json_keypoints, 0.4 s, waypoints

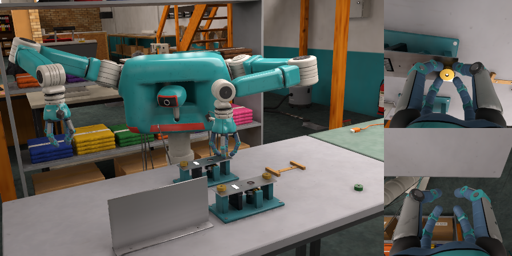R 418 -365 165, 0 1 -100, -32 -95 -1, 34, tips 0 -24 123, 24 0 123, 0 24 123, -24 0 123. L 382 166 85, -1 0 -100, -98 22 1, 29, tips 0 20 123, 20 0 123, 0 -23 124, -22 0 123. Camera 1581 59 522, -96 0 -28, 1 100 -5
{"right": {"points": [417.9, -366.1, 284.9, 427.3, -339.4, 165.2, 409.7, -390.7, 164.7], "thumb": [0.0, -24.0, 123.1], "index": [24.1, 0.0, 123.4], "middle": [0.0, 23.7, 123.3], "ring": [-23.6, 0.0, 122.8]}, "left": {"points": [382.2, 166.1, 204.6, 357.7, 171.7, 84.8, 405.5, 161.1, 84.5], "thumb": [0.0, 19.9, 123.0], "index": [20.0, 0.0, 122.8], "middle": [0.0, -22.5, 123.9], "ring": [-21.9, 0.0, 123.3]}}

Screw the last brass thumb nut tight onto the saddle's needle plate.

{"right": {"points": [418.8, -365.2, 284.7, 426.5, -338.9, 164.7, 408.7, -390.1, 164.6], "thumb": [0.0, -23.8, 123.0], "index": [24.6, 0.0, 123.5], "middle": [0.0, 23.4, 122.4], "ring": [-24.1, 0.0, 123.2]}, "left": {"points": [381.7, 166.4, 204.5, 362.0, 150.3, 84.7, 399.3, 182.2, 84.3], "thumb": [0.0, 20.9, 123.0], "index": [21.5, 0.0, 122.9], "middle": [0.0, -21.9, 123.8], "ring": [-22.1, 0.0, 123.4]}}
